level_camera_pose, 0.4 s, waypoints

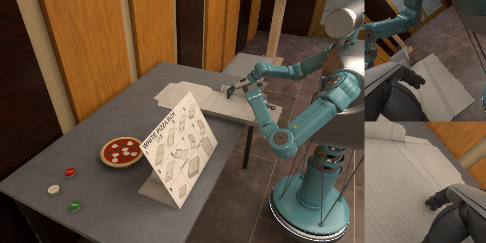R 325 870 1424, -2 100 1, -97 -2 24, 96, tips 15 -13 123, 22 106 124, 3 106 125. L 401 825 1152, 16 99 1, -41 7 -91, 96, tips 16 12 123, 21 -105 124, 4 -106 125. Base. Camera 885, -1 59 81, 100 2 0
R581718606498600501403498524096t500500500i500500500m500500500 L600706538516599501459507409096t500500500i500500500m500500500 B500500500

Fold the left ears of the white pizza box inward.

R582720606500600500403500524096m501500501 L605711548516599501459507409096i499500500m500500501
